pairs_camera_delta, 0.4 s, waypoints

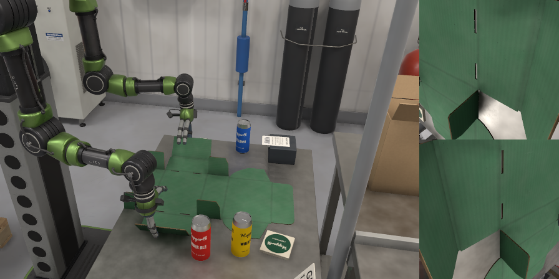R -164 228 1259, 15 39 91, 8 -92 39, 126, tips 0 -75 145, 12 74 147, -12 74 147. L -97 12 1619, -3 100 -8, 17 8 98, 126, tips 0 75 145, 12 -74 147, -12 -74 147. Base. Camera 943, 1 -85 -52

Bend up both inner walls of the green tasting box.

R: position x=+10 y=-46 z=+46 rotation rx=-3.5 ry=-0.1 rz=+0.9 thumb thumb_x=+0 thumb_y=+0 thumb_z=+0 index index_x=+0 index_y=+0 index_z=+0 middle middle_x=+0 middle_y=+0 middle_z=+0 | L: position x=-10 y=+19 z=-62 rotation rx=+3.4 ry=-0.1 rz=-0.6 grip=-4 thumb thumb_x=+0 thumb_y=+0 thumb_z=+0 index index_x=+0 index_y=+0 index_z=+0 middle middle_x=+0 middle_y=+0 middle_z=+0 | base forward=+0 left=+0 turn_left=+0.0
